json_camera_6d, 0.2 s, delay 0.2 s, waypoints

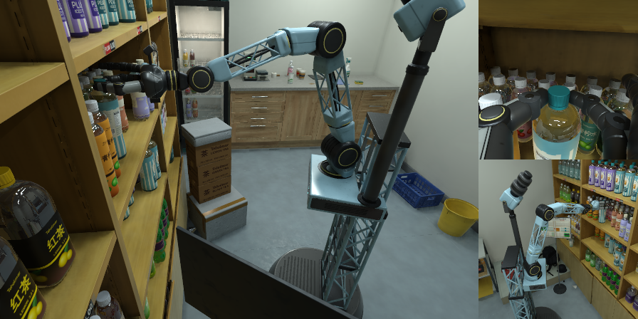R -391 -217 764, -95 13 -27, -30 -51 81, 23, tips 0 -24 175, 30 95 176, 0 22 178, -30 95 176. Base. Camera 1832, 3 -85 -52
{"arm": {"position": [-0.391, -0.217, 0.764], "rotation": [0.029, -0.853, -0.522, -0.297, -0.506, 0.810], "gripper": 0.023, "thumb": [0.000, -0.024, 0.175], "index": [0.030, 0.095, 0.176], "middle": [0.000, 0.022, 0.178], "ring": [-0.030, 0.095, 0.176]}, "base": [0.000, 0.000, 0.000]}

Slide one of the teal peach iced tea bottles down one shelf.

{"arm": {"position": [-0.290, -0.226, 0.786], "rotation": [0.032, -0.853, -0.520, -0.289, -0.506, 0.813], "gripper": 0.009, "thumb": [0.000, 0.000, 0.165], "index": [0.030, 0.095, 0.177], "middle": [0.000, -0.016, 0.159], "ring": [-0.030, 0.095, 0.176]}, "base": [0.000, 0.000, 0.000]}
